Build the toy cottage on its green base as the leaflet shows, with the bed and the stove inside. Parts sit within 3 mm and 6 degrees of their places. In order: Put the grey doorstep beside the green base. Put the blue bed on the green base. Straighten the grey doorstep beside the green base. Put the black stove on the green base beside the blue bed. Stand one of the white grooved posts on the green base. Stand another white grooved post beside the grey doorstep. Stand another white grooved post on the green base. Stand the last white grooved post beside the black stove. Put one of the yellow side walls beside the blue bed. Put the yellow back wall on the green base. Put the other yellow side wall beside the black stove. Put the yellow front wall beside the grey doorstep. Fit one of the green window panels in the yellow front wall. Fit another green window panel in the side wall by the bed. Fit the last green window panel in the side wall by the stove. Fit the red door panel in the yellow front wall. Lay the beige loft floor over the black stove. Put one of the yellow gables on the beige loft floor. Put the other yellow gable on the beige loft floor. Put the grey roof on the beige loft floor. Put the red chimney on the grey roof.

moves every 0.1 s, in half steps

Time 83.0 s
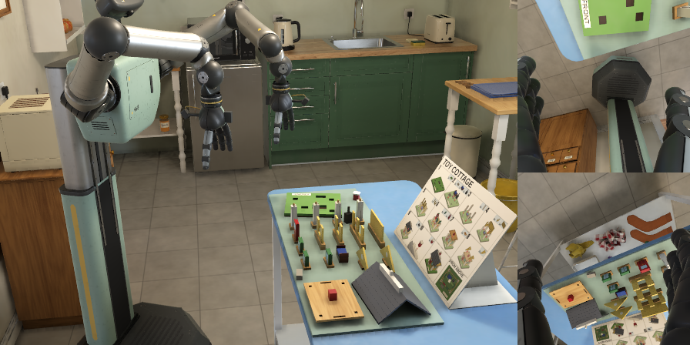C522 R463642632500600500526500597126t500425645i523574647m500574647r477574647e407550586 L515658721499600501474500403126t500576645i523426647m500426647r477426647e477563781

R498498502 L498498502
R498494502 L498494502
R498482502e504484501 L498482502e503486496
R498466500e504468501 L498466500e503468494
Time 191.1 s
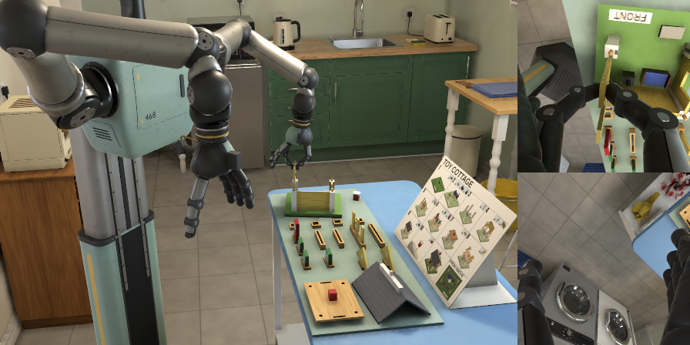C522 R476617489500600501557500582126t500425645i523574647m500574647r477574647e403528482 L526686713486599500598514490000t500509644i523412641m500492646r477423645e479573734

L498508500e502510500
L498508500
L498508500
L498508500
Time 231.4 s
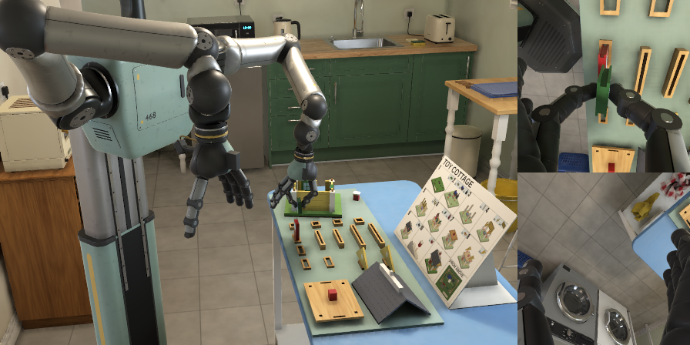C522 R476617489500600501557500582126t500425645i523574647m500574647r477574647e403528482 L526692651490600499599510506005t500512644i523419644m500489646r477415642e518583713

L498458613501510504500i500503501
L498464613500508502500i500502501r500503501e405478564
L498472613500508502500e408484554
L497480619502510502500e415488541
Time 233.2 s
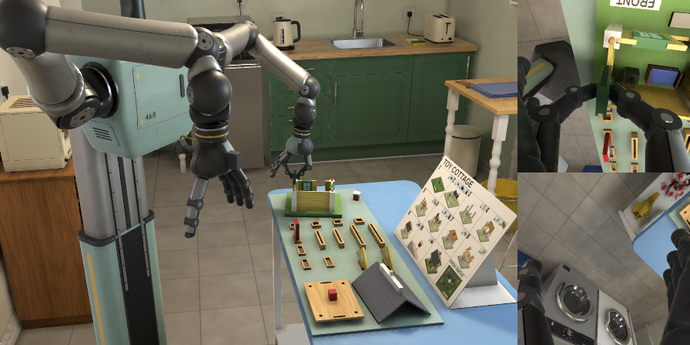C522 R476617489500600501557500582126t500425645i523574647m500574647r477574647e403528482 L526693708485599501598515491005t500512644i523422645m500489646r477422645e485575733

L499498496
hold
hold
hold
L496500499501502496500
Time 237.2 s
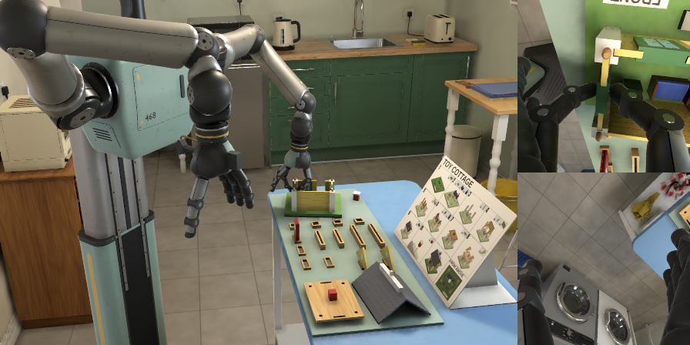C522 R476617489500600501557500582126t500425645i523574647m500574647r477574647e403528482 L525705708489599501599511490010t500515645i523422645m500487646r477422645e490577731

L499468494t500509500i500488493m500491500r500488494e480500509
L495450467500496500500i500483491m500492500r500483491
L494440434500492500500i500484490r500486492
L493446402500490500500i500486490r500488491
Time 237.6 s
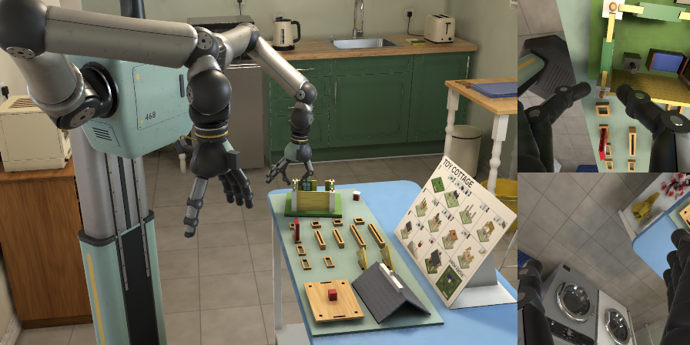C522 R476617489500600500557500582126t500425645i523574647m500574647r477574647e403528482 L525694698490599501599510494026t500523645i523405635m500479646r477407637e486576732

L494462382500488500500i500494495r500492494
L494480371500486498500i500496497r500492494
L492494369500486498500r500495496
L492508371500486500500i500496497
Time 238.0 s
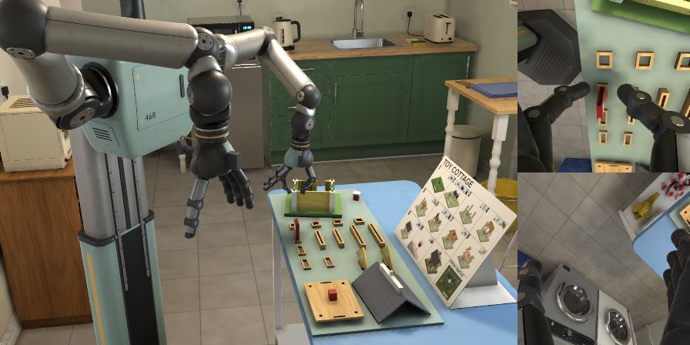C522 R476617489500600501557500582126t500425645i523574647m500574647r477574647e403528482 L524691670491600500600509504027t500523645i523402633m500478646r477398630e500579726

L492522381500488500500i500496496
L491536401500490500500i500496496
L493542430500492500500
L496538463i500498498
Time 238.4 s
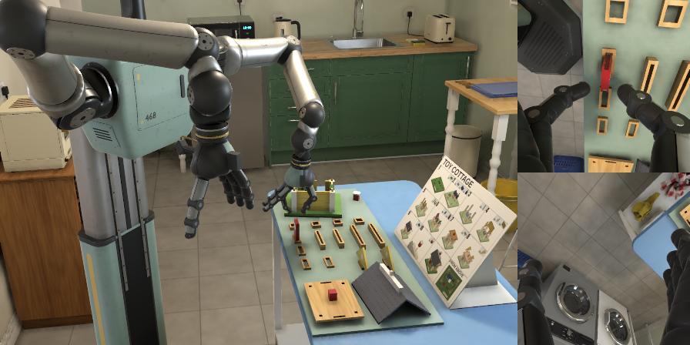C522 R476617489500600501557500582126t500425645i523574647m500574647r477574647e403528482 L523699651491600501599509511027t500523645i523402633m500478646r477398630e520584712

L496528487498498500500
L496514501e509498491
L498502502i500495495e505496495
hold
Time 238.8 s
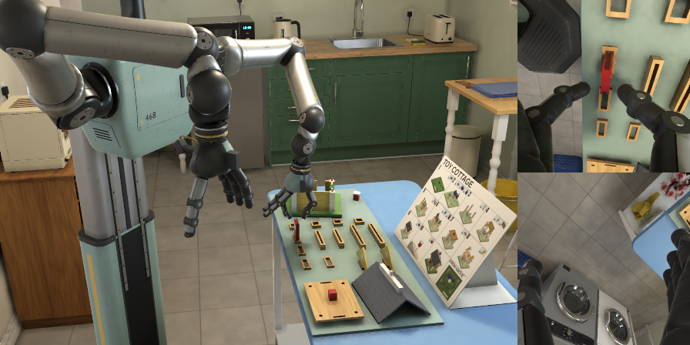C522 R476617489500600500557500582126t500425645i523574647m500574647r477574647e403528482 L523702651491600500599509511027t500523645i523403634m500478646r477398630e522585709

hold
L498514500t500499500m500501500
L498530502t500496500m500504500
L496536501
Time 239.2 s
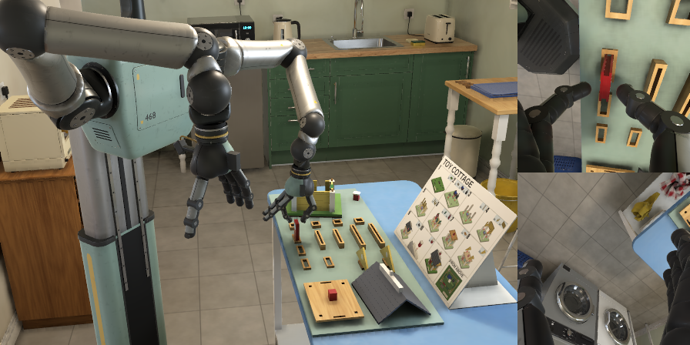C522 R476617489500600501557500582126t500425645i523574647m500574647r477574647e403528482 L523707651491600500599509511024t500522645i523402633m500480646r477398630e523586708

L496536499t500496500m500504500
L498524502t500496500m500504500
L498510500t500496500m500504500
Lt500496500m500504500
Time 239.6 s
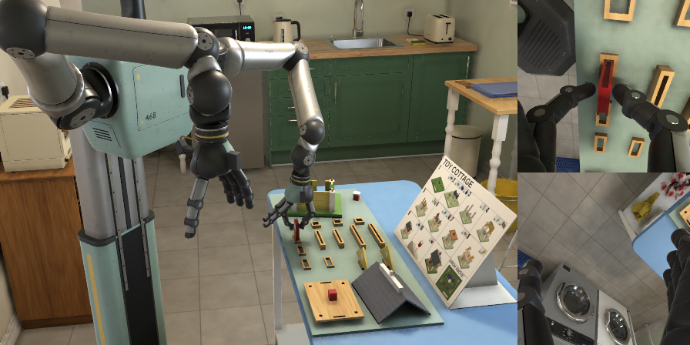C522 R476617489500600501557500582126t500425645i523574647m500574647r477574647e403528482 L523711651491600500599509511015t500518645i523402633m500485646r477398630e525588705

Lt500496500m500504500
Lt500496500m500504500
Lt500496500m500504500
Lt500496500m500504500
Lt500498499i500496496m500504498
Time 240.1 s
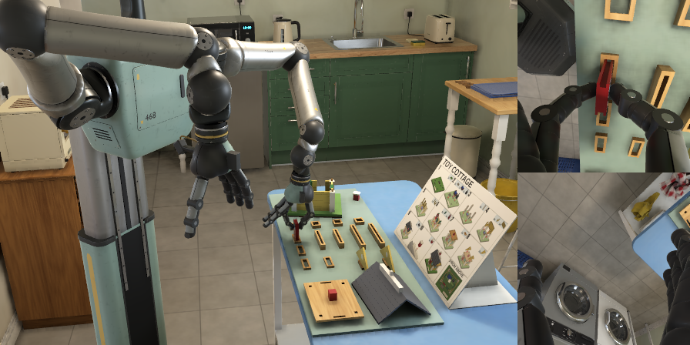C522 R476617489500600501557500582126t500425645i523574647m500574647r477574647e403528482 L523711651491600500599509511008t500514645i523402633m500488647r477398630e525588705

Lt500494497i500498498m500511495r500502502
Lt500490495i500501501m500518491r500506505
Lt500488495i500504503r500508507
Li500505504m500517492r500507506
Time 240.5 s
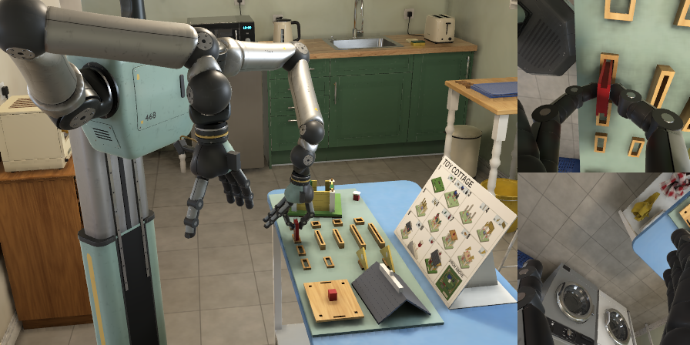C522 R476617489500600501557500582126t500425645i523574647m500574647r477574647e403528482 L523711651491600500599509511005t500513644i523404635m500490646r477402634e525588705

L498500502i500505504r500506505
Li500505504r500506504
hold
hold
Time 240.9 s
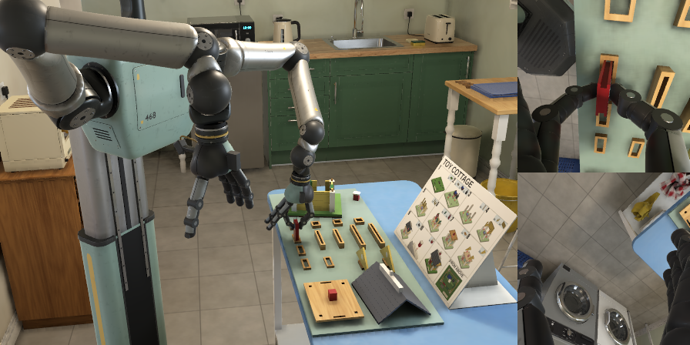C522 R476617489500600501557500582126t500425645i523574647m500574647r477574647e403528482 L523712651491600500599509511005t500513644i523410640m500490646r477410639e525588705

L496484499r500505503
L498472502500502500500
L502462514500510500500r500506503
L508456528500522500500
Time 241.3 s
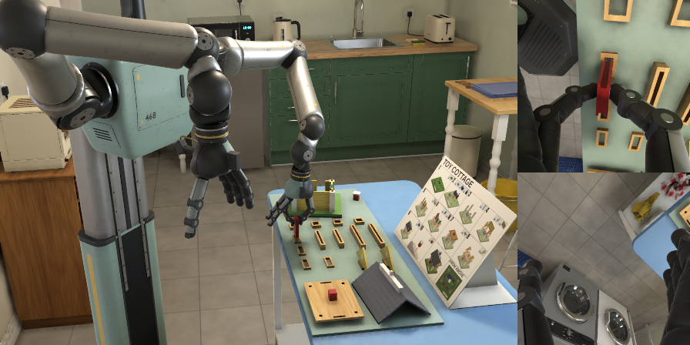C522 R476617489500600501557500582126t500425645i523574647m500574647r477574647e403528482 L523707652491600500599509508005t500513644i523413641m500490646r477415642e523586709

L520452550500538500500r500504502
L528450569500554500500r500504502
L530452582500564500500
L533454588500568500500
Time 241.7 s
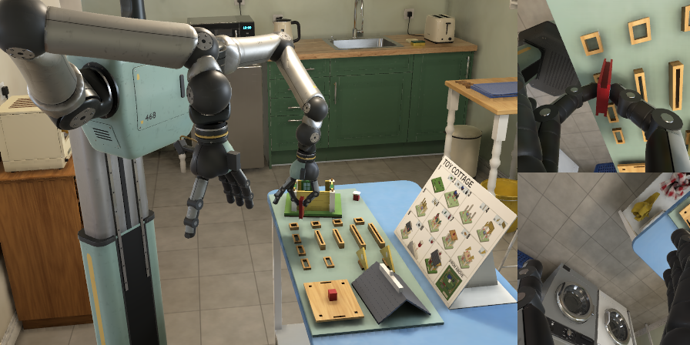C522 R476617489500600501557500582126t500425645i523574647m500574647r477574647e403528482 L529696666491600503595509471005t500513644i523413641m500490646r477419644e511581719

L533460588502568500500r500502501
L535464586502570500500e451492529
L535466588502572500500e453496527
L533470588500570500500e456494523
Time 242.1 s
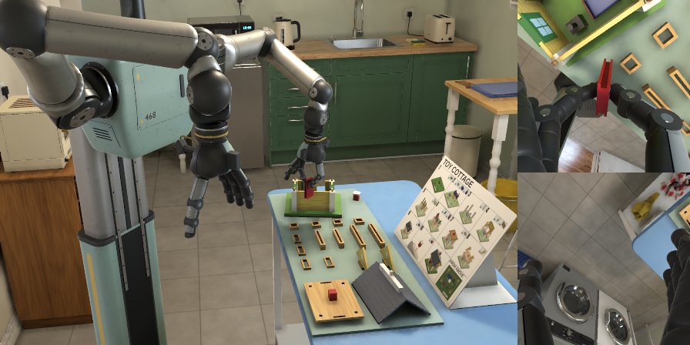C522 R476617489500600501557500582126t500425645i523574647m500574647r477574647e403528482 L537688686493600507568510427005t500513644i523413641m500490646r477421645e499579727

L534472590500572500500e458492520
L532476590502572498500e467492515
L531482588502570498500e474492512
L530488580502564500500e483490507
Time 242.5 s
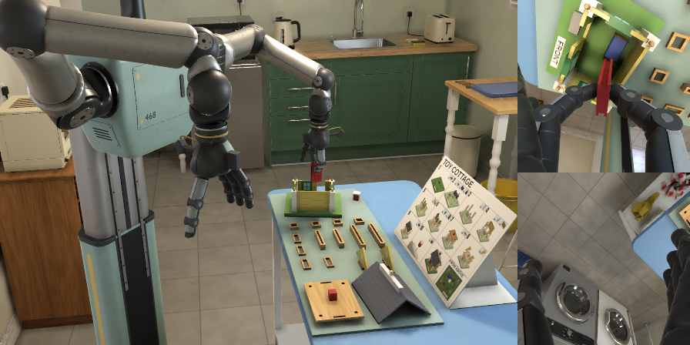C522 R476617489500600501557500582126t500425645i523574647m500574647r477574647e403528482 L545684705497600509521510403005t500513644i523413641m500490646r477421645e491577731

L526498567500554500500e491496505
L519506549500540498500
L508512528502524498500
L500516510502510498500
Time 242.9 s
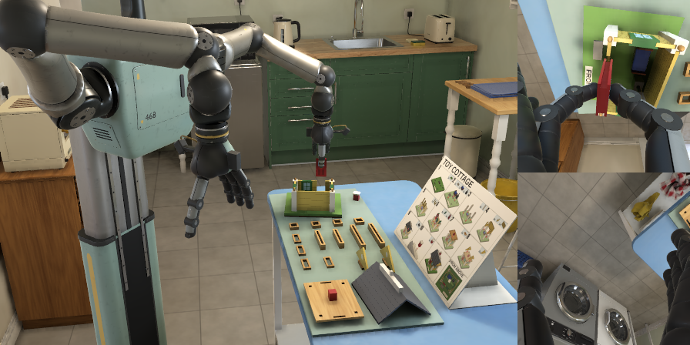C522 R476617489500600501557500582126t500425645i523574647m500574647r477574647e403528482 L549685717500600510490510401005t500513644i523413641m500490646r477421645e490576731

L500510502
hold
L496498499
hold
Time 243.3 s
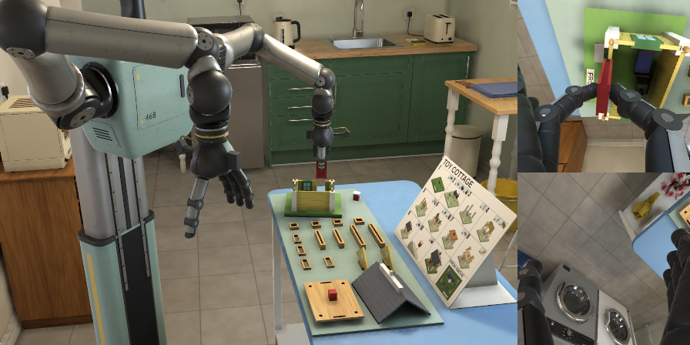C522 R476617489500600501557500582126t500425645i523574647m500574647r477574647e403528482 L550686717501599510489510401005t500513644i523413641m500490646r477421645e490576731

hold
hold
L498500500
L496504497498500502500
L496508497
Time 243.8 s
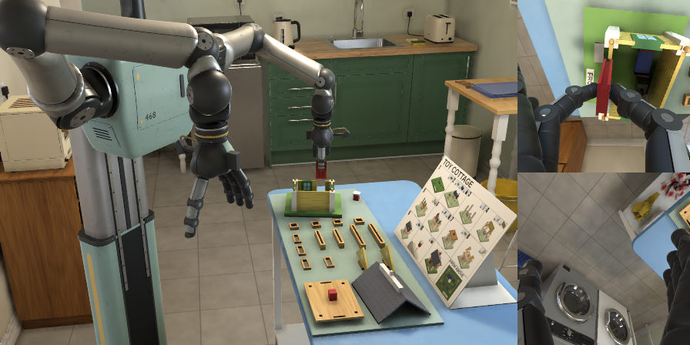C522 R476617489500600501557500582126t500425645i523574647m500574647r477574647e403528482 L550687717500600510489509401005t500513644i523413641m500490646r477421645e490576731

L498508500
L498508500
L496508499
L496508499
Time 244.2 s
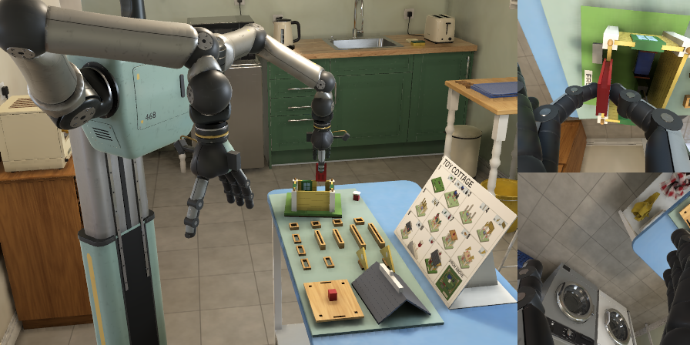C522 R476617489500600501557500582126t500425645i523574647m500574647r477574647e403528482 L550690717500600509489509401005t500513644i523413641m500490646r477421645e492577730

L498508500
L498506500
hold
hold
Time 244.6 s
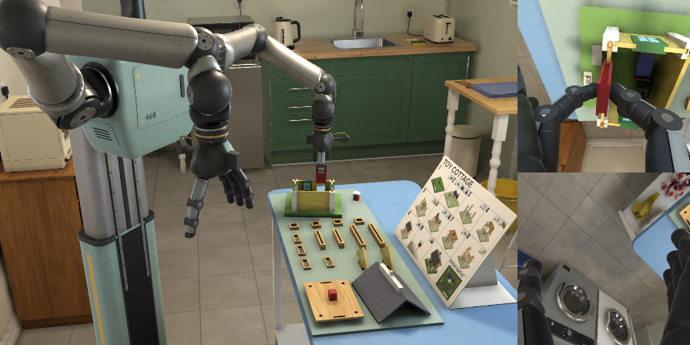C522 R476617489500600501557500582126t500425645i523574647m500574647r477574647e403528482 L550691717500600509489509401005t500513644i523413641m500490646r477421645e493577730

hold
L496508499
L496520499500500498500
L498528500
